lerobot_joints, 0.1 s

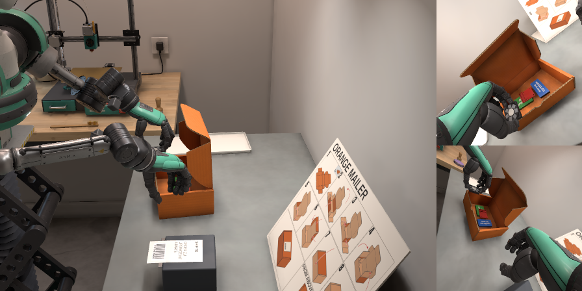R joints 42 80 -48 111 100 -44 -28, 464 -272 1001, 9 11 -99, 68 72 14, 30, tips 15 24 124, 21 69 126, 5 69 126, -13 70 121, -28 72 109. L joints 45 21 -59 119 13 -104 63, 429 4 990, 3 2 -100, -100 -1 -3, 35, tips 15 -21 124, 21 -70 126, 4 -71 126, -13 -65 122, -28 -66 109. Torso joints 329. Base. Camera 510 -1272 1571, 7 91 -41, 100 -8 -1
{"right_j1.pos": 42.5, "right_j2.pos": 80.3, "right_j3.pos": -47.8, "right_j4.pos": 110.8, "right_j5.pos": 100.2, "right_j6.pos": -44.0, "right_j7.pos": -28.1, "right_grip.pos": 31, "right_thumb_x.pos": 15.5, "right_thumb_y.pos": 24.1, "right_thumb_z.pos": 124.1, "right_index_x.pos": 21.1, "right_index_y.pos": 69.1, "right_index_z.pos": 125.6, "right_middle_x.pos": 4.5, "right_middle_y.pos": 69.3, "right_middle_z.pos": 125.8, "right_ring_x.pos": -12.6, "right_ring_y.pos": 70.4, "right_ring_z.pos": 121.3, "right_little_x.pos": -27.7, "right_little_y.pos": 71.9, "right_little_z.pos": 109.3, "left_j1.pos": 44.8, "left_j2.pos": 20.9, "left_j3.pos": -58.6, "left_j4.pos": 119.0, "left_j5.pos": 13.4, "left_j6.pos": -103.6, "left_j7.pos": 62.6, "left_grip.pos": 37, "left_thumb_x.pos": 15.1, "left_thumb_y.pos": -20.7, "left_thumb_z.pos": 124.2, "left_index_x.pos": 21.0, "left_index_y.pos": -70.5, "left_index_z.pos": 125.6, "left_middle_x.pos": 3.7, "left_middle_y.pos": -71.4, "left_middle_z.pos": 125.6, "left_ring_x.pos": -12.8, "left_ring_y.pos": -64.6, "left_ring_z.pos": 121.9, "left_little_x.pos": -27.6, "left_little_y.pos": -66.4, "left_little_z.pos": 109.5, "t1.pos": 329.4, "forward.pos": 0.0, "left.pos": 0.0, "turn_left.pos": 0.0}

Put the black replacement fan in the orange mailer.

{"right_j1.pos": 42.4, "right_j2.pos": 80.3, "right_j3.pos": -47.9, "right_j4.pos": 110.7, "right_j5.pos": 100.3, "right_j6.pos": -43.9, "right_j7.pos": -28.2, "right_grip.pos": 32, "right_thumb_x.pos": 15.5, "right_thumb_y.pos": 24.2, "right_thumb_z.pos": 123.7, "right_index_x.pos": 21.5, "right_index_y.pos": 69.3, "right_index_z.pos": 124.9, "right_middle_x.pos": 4.5, "right_middle_y.pos": 69.4, "right_middle_z.pos": 125.8, "right_ring_x.pos": -12.6, "right_ring_y.pos": 70.4, "right_ring_z.pos": 121.2, "right_little_x.pos": -28.4, "right_little_y.pos": 71.9, "right_little_z.pos": 109.7, "left_j1.pos": 48.3, "left_j2.pos": 9.3, "left_j3.pos": -62.5, "left_j4.pos": 106.7, "left_j5.pos": 9.7, "left_j6.pos": -102.9, "left_j7.pos": 65.2, "left_grip.pos": 21, "left_thumb_x.pos": 16.0, "left_thumb_y.pos": -36.3, "left_thumb_z.pos": 121.3, "left_index_x.pos": 20.7, "left_index_y.pos": -60.6, "left_index_z.pos": 123.5, "left_middle_x.pos": 3.8, "left_middle_y.pos": -65.8, "left_middle_z.pos": 124.2, "left_ring_x.pos": -12.8, "left_ring_y.pos": -64.5, "left_ring_z.pos": 122.0, "left_little_x.pos": -27.6, "left_little_y.pos": -66.2, "left_little_z.pos": 109.4, "t1.pos": 329.7, "forward.pos": 0.1, "left.pos": 0.1, "turn_left.pos": 0.0}
